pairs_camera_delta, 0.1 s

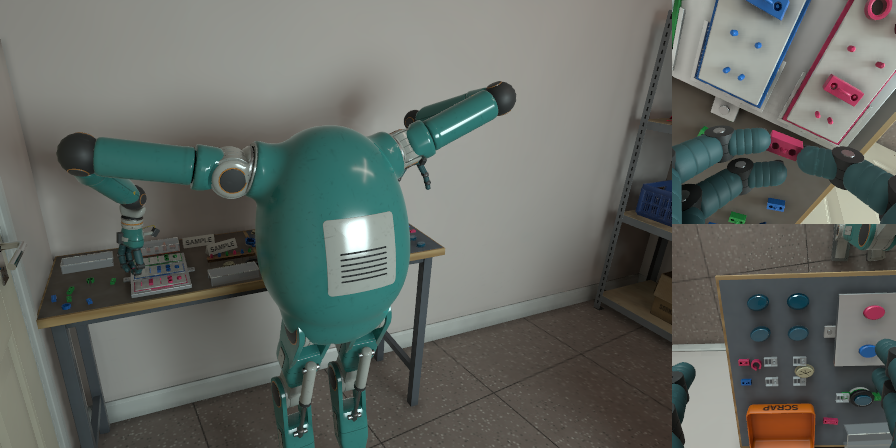R 260 -125 1653, -1 92 38, -92 15 -37, 126, tips 0 -75 146, 12 74 147, -12 74 147. L -608 143 1402, -15 93 32, 71 33 -62, 11, tips 0 17 129, 12 -17 131, -12 -5 130. Base. Camera 722, 1 -93 -38

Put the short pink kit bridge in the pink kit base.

R: position x=+0 y=+0 z=+0 index index_x=+0 index_y=+0 index_z=+0 middle middle_x=+0 middle_y=+0 middle_z=+0 | L: position x=+23 y=+17 z=-10 rotation rx=+0.0 ry=+2.3 rz=+0.9 grip=-11 thumb thumb_x=+0 thumb_y=-2 thumb_z=-1 index index_x=+0 index_y=+4 index_z=-2 middle middle_x=+0 middle_y=-1 middle_z=+0 | base forward=+0 left=+0 turn_left=+0.0
